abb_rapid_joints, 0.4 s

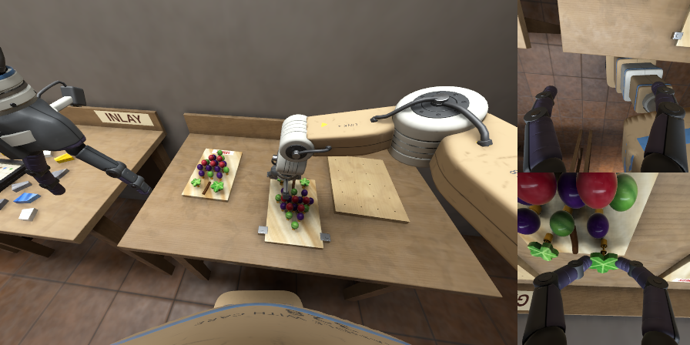R joints 94 0 -112 80 -66 -23 86, 510 -90 64, 49 -5 -87, 10 99 0, 31, tips 0 -24 145, 0 23 146. L joints 155 40 -115 128 -76 48 -97, 274 271 320, 0 0 -100, 0 -100 0, 126, tips 0 75 146, 0 -74 147. Torso joints 540. Base. Camera 98 1 558, 66 0 -75, -1 -100 0
T_ROB_R: MoveAbsJ [93.8,0.5,-112.2,80.1,-66.4,-23.1,85.9], vmax, fine, tool0;
T_ROB_R: g_MoveTo 30.7;
T_ROB_R: Set_thumb [0.0,-24.0,145.2];
T_ROB_R: Set_index [0.0,23.3,146.0];
T_ROB_L: MoveAbsJ [154.7,39.8,-115.5,127.6,-76.1,48.4,-97.3], vmax, fine, tool0;
T_ROB_L: g_MoveTo 126.1;
T_ROB_L: Set_thumb [0.0,74.6,146.0];
T_ROB_L: Set_index [0.0,-74.0,146.6];
Set_torso [540.4];
Set_base [0.0,0.0,0.0];

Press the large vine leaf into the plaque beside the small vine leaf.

T_ROB_R: MoveAbsJ [91.5,0.1,-113.4,78.5,-64.3,-24.5,84.7], vmax, fine, tool0;
T_ROB_R: g_MoveTo 15.8;
T_ROB_R: Set_thumb [0.0,4.4,132.4];
T_ROB_R: Set_index [0.0,-16.8,125.0];
T_ROB_L: MoveAbsJ [154.6,39.7,-115.6,127.3,-76.2,48.3,-97.5], vmax, fine, tool0;
Set_base [0.0,0.1,0.0];
